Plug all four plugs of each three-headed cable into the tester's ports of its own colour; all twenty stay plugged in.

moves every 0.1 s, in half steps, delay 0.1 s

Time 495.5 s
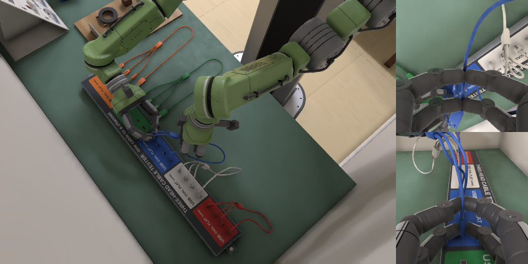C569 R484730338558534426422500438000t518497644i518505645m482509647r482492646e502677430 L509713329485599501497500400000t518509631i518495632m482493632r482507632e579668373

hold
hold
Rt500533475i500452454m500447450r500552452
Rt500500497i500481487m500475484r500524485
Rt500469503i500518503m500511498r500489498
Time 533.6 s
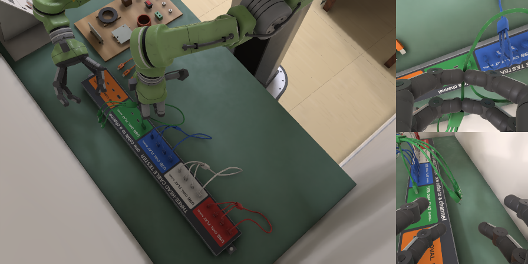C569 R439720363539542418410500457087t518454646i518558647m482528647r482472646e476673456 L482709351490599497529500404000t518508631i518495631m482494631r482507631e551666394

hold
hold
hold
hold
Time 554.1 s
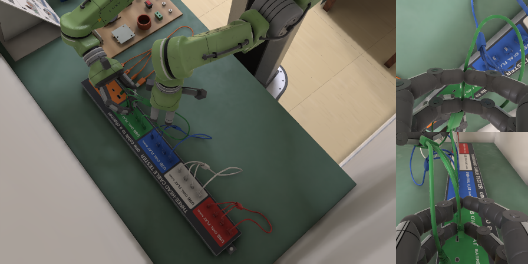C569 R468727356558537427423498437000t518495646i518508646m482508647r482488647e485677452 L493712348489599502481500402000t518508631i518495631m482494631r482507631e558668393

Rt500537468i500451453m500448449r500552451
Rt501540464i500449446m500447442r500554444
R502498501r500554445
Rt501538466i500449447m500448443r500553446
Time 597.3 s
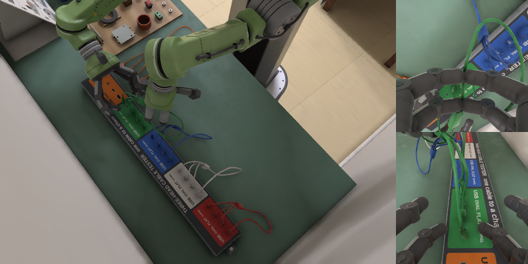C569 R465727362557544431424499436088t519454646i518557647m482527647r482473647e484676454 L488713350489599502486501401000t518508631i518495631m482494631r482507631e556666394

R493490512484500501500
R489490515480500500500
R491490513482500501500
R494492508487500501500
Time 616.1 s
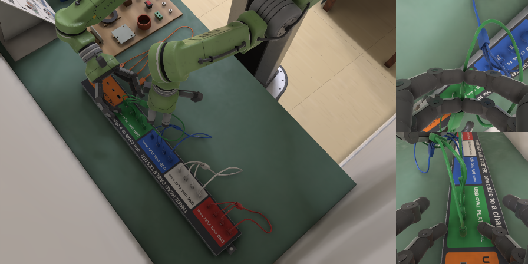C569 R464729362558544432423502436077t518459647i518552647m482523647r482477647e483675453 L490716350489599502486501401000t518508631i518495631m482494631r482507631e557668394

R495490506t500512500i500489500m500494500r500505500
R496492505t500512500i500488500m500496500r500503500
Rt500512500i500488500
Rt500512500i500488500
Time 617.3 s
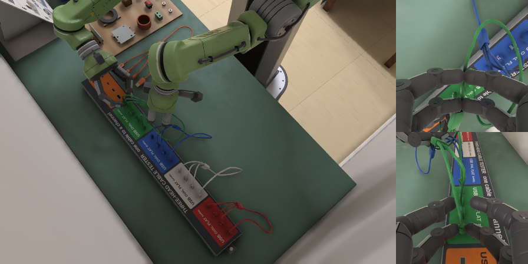C569 R463728363558544432423502436016t518486646i518518646m482512647r482488646e482675453 L490716350489599502486501401000t518508631i518495631m482494631r482507631e557668394

Rt500503500i500496500
Rt500504500i500496500
R502498501t500504500i500496500
Ri500496500
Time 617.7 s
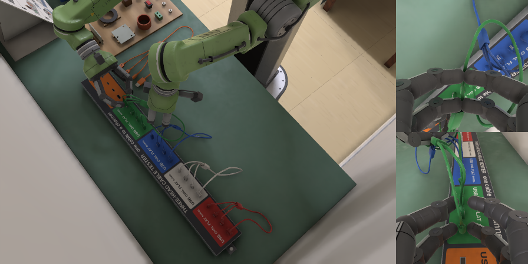C569 R463728363558544432423502436007t518491646i518514646m482513647r482486646e482675453 L490716350489599502486501401000t518508631i518495631m482494631r482507631e557668394

Rt500504500i500496500
Rt500504500i500496500
Ri500496500
Rt500503500i500496500
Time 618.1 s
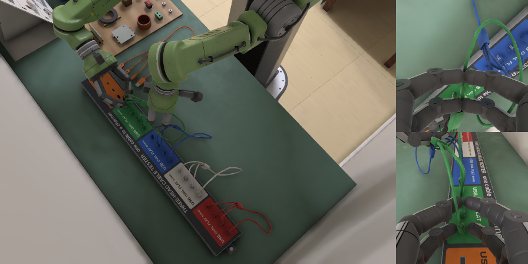C569 R463728363558544432423502436000t518495646i518510646m482514647r482486646e482675453 L490716350489599502486501401000t518508631i518495631m482494631r482507631e557668394

Rt500504500i500495500
Rt500505500i500495500
Ri500494500
Ri500492499
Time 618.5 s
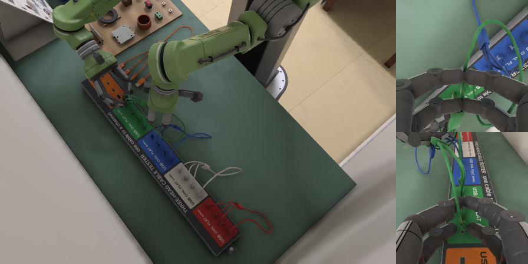C569 R463728363558544432423502436000t518496648i518509648m482514647r482486646e482675453 L490716350489599502486501401000t518508631i518495631m482494631r482507631e557668394

Ri500491498
Rt500516491i500477487m500480491r500519491
Rt500529481i500460471m500463477r500537478
R504498501t500538470i500451455m500455464r500545465
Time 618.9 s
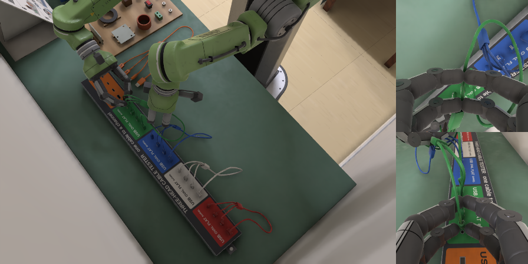C569 R463728363558544432423502436000t518497647i518507648m482505643r482494643e482675453 L490716350489599502486501401000t518508631i518495631m482494631r482507631e557668394

R506500499m500462469r500538470
R505500496t500536472
R505500496i500451456
hold
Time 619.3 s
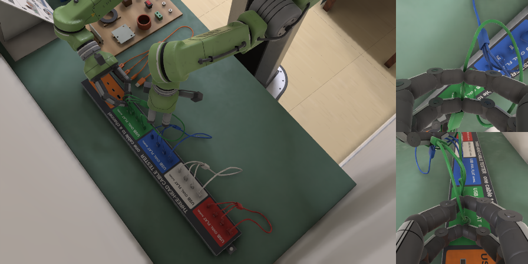C569 R464728362558544432423502436000t518498646i518507648m482505643r482496642e482675453 L490716350489599502486501401000t518508631i518495631m482494631r482507631e557668394

hold
hold
Rt500532475i500453460m500465474r500534475
Rt500503494i500488491m500504500r500495501
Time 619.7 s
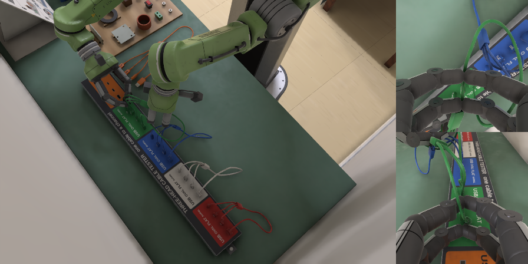C569 R464728362558544432423502436000t518498646i518507648m482505643r482496642e482675453 L490716350489599502486501401000t518508631i518495631m482494631r482507631e557668394

Rt500481501i500510500m500514503r500486503
Rt500480502i500515503m500514503r500485504
Rt500476503i500519505m500515503r500485503
Rt500475501i500519504m500514502r500486502
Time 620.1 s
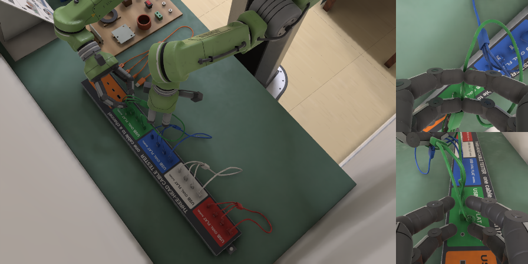C569 R464728362558544432423502436025t518478648i518519650m482518646r482482646e482675453 L490716350489599502486501401000t518508631i518495631m482494631r482507631e557668394

Rt500476499i500516501m500510501
Ri500515499
Ri500514499
Ri500515498
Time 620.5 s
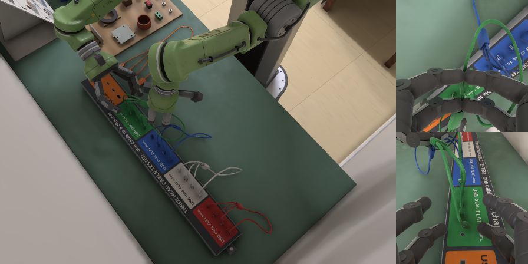C569 R464728362558544432423502436066t518455647i518537650m482527647r482473647e482675453 L490716350489599502486501401000t518508631i518495631m482494631r482507631e557668394

Ri500515498
Ri500515497
Ri500512498
R502496501497500500500i500508498
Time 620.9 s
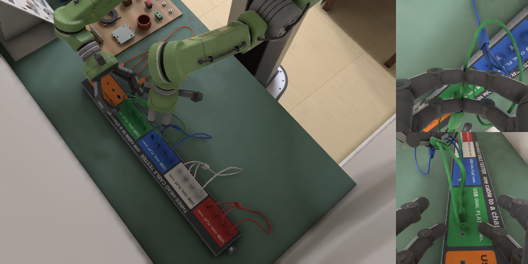C569 R464728362558544432423502436083t518454647i518553648m482527647r482472647e482675453 L490716350489599502486501401000t518508631i518495631m482494631r482507631e557668394

R501492506490500503500 L499492502
R497488510484500505500 L497486500
R495486514480500507500 L496482502
R496486512480500507500 L496484502
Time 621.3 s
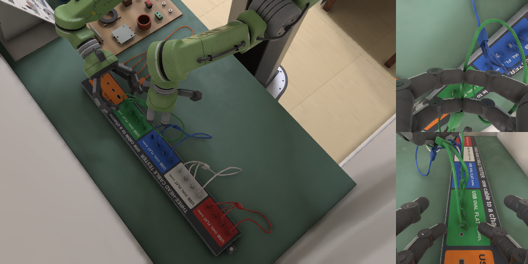C569 R463726363557539428423493436087t518454647i518557647m482527647r482472647e484676455 L489714350489599502486500401000t518508631i518495631m482494631r482507631e557667394

R500492507 L498488503
R500494503
hold
hold
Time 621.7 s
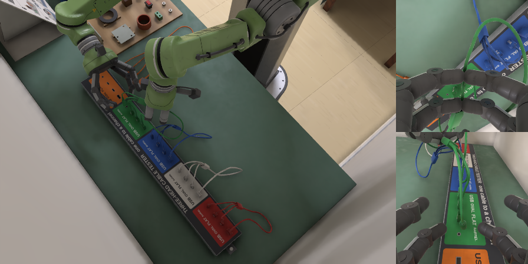C569 R462725364556536426424489437087t518454647i518558647m482527647r482472647e484677457 L488713350489599502486501401000t518508631i518495631m482494631r482507631e556666394

L503498500
hold
R503500502497500500500
R503500500486498492500
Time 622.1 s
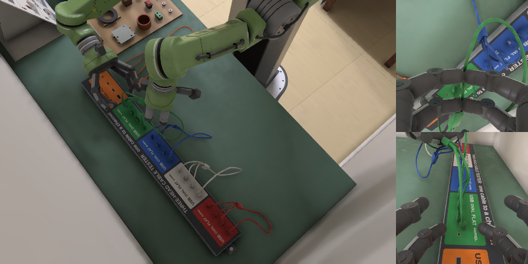C569 R462725364556536426424488437087t518454647i518558647m482527647r482472647e484677457 L488713350489599502486501401000t518508631i518495631m482494631r482507631e556666394

R504500498475496487500
R502498497480498490500
R503498500491500496500
hold
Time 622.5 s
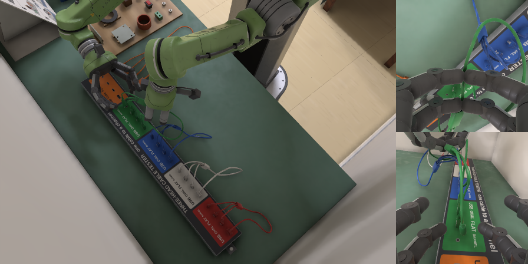C569 R463725363560522423424486437087t518454647i518558647m482527647r482472647e481678455 L488713350489599502486501401000t518508631i518495631m482494631r482507631e556666394

R503498502
hold
R502498501
hold
